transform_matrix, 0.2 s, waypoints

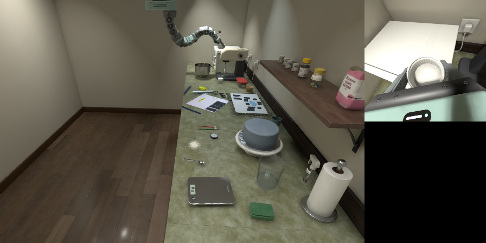R 750 235 1245, 62 35 -70, 50 -87 0, 89. Base. Camera 409 -2573 1727, -5 86 -50, 100 6 0
matrix: 0.610 0.495 0.618 0.750 0.350 -0.869 0.350 0.235 0.711 0.003 -0.703 1.245; gripper: 0.089
base: 0.000 0.000 0.000

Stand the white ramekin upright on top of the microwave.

matrix: 0.610 0.495 0.619 0.750 0.350 -0.869 0.350 0.235 0.711 0.003 -0.703 1.246; gripper: 0.070
base: 0.047 0.023 0.000
